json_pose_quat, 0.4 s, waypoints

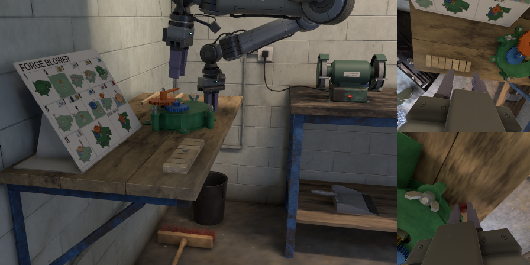R 277 -138 880, 0 0 -100, -62 -78 0, 18. L 261 243 1070, 13 1 -99, 9 -100 0, 44. Base. Camera -130 1231 1217, 30 -91 -29, -95 -32 0
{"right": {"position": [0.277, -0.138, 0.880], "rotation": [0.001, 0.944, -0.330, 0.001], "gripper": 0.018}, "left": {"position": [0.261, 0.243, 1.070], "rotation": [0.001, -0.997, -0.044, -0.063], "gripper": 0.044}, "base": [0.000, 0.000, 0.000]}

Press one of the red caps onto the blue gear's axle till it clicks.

{"right": {"position": [0.279, -0.134, 0.957], "rotation": [0.001, 0.947, -0.322, 0.002], "gripper": 0.000}}
